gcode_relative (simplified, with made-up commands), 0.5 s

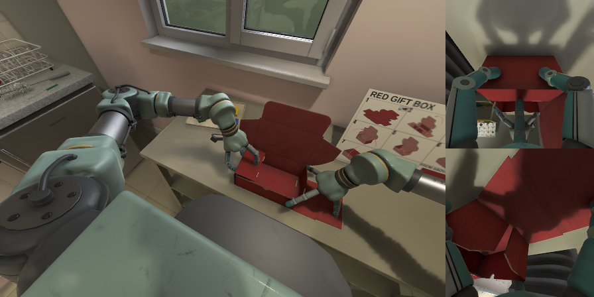R 435 -131 29, -9 31 -95, -93 -37 -4, 142, tips 0 -108 128, 96 55 128, -94 54 130. L 438 123 76, 1 -42 -91, 85 48 -22, 75, tips 0 45 147, 40 -23 147, -40 -23 147. Base. Head 27 52. Camera 91 36 597, 55 29 -79, 46 -89 0

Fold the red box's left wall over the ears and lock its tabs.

T1 G91 G1 X0.2 Y-0.6 Z-0.2
T1 M100 (index) -1.2 -1.0 1.1
T2 G91 G1 X-0.3 Y-1.1 Z-2.2 A3.3 B0.0 C0.2 S74.7
